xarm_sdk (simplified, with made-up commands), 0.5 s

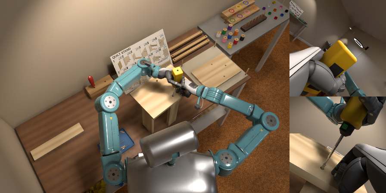R 470 -103 1187, 21 44 -87, 76 49 43, 0, tips 21 44 80, 17 49 125, 6 43 74. L 406 -98 1348, -92 -39 3, -39 92 2, 0, tips 19 -38 119, 21 -49 123, 5 -37 118. Base. Camera -258 111 2397, 51 -2 -86, -8 -100 -2
right.set_servo_cartesian([470.2, -102.5, 1187.3, 154.0, -13.5, 128.9])
right.set_gripper_position(0)
right.move_thumb(20.8, 44.3, 80.4)
right.move_index(17.0, 48.6, 124.8)
right.move_middle(6.0, 43.4, 74.3)
left.set_servo_cartesian([406.2, -98.1, 1348.5, 38.1, -88.0, -14.9])
left.set_gripper_position(0)
left.move_thumb(19.4, -37.9, 118.6)
left.move_index(20.8, -49.0, 122.6)
left.move_middle(5.1, -36.8, 118.2)
base.move(0.0, 0.0, 0.0)

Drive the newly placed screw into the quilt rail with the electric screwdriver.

right.set_servo_cartesian([471.8, -101.9, 1170.1, 155.9, -13.8, 128.4])
right.move_thumb(20.8, 44.2, 80.8)
right.move_index(17.0, 46.8, 123.9)
right.move_middle(5.8, 42.7, 74.6)
left.set_servo_cartesian([409.6, -96.7, 1349.5, 31.7, -88.6, -8.5])
left.move_thumb(21.5, -60.0, 109.5)
left.move_index(19.1, -26.2, 109.9)
left.move_middle(5.1, -36.5, 117.7)
